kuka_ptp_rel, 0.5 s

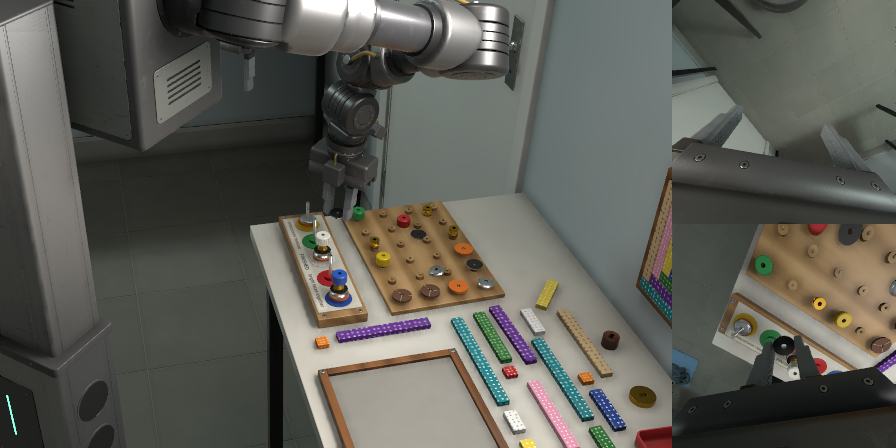R joints 69 32 -109 102 -59 -21 -24, 424 -210 96, 0 7 -100, -1 -100 -7, 28. L joints 38 -6 -6 65 -3 -103 11, 633 172 170, 0 0 -100, 0 100 0, 110. Torso joints 888. Camera -801 -832 1010, 73 37 -57, 48 -88 3

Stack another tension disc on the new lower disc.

R: PTP_REL {A1 -0.92, A2 -8.15, A3 2.13, A4 -6.60, A5 -0.65, A6 1.52, A7 1.78}
R: GRIP(0.2)
L: PTP_REL {A1 -0.03, A2 -0.02, A3 -0.08, A4 0.06, A5 0.01, A6 -0.03, A7 0.06}
